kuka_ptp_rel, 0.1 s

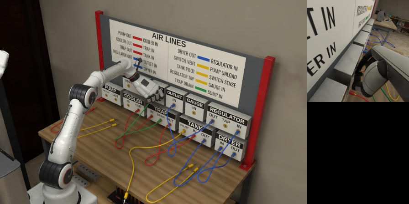R joints -16 40 60 -70 88 98, 828 56 213, 41 1 -91, 1 -100 0, 5, tips 23 47 154, 26 82 157, 9 64 89, -14 61 79, -31 59 72. Torso joints 439. Base. Camera -510 -989 1251, 66 53 -53, 62 -78 0

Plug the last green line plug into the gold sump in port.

GRIP(12.9)
SET_thumb({thumb_x 0.1, thumb_y 2.1, thumb_z -0.4})
SET_index({index_x -0.3, index_y 1.8, index_z 0.0})
SET_middle({middle_x 0.0, middle_y -0.8, middle_z 3.2})
SET_ring({ring_x 0.0, ring_y -1.6, ring_z 3.4})
SET_little({little_x 0.1, little_y -0.8, little_z 2.4})
